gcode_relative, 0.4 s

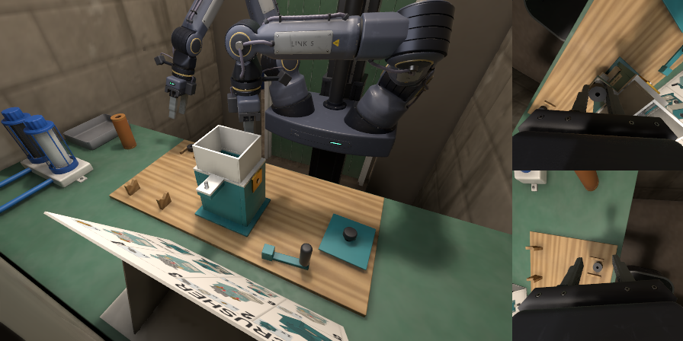R 358 -453 145, 26 -22 -94, -95 -23 -21, 54. L 452 -122 183, 1 0 -100, 83 55 1, 31. Camera 917 147 513, -68 -37 -63, -46 89 -2

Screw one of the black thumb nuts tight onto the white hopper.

T2 G91 G1 X0.1 Y0.0 Z0.0 A-0.1 B0.5 C0.3 S45.6
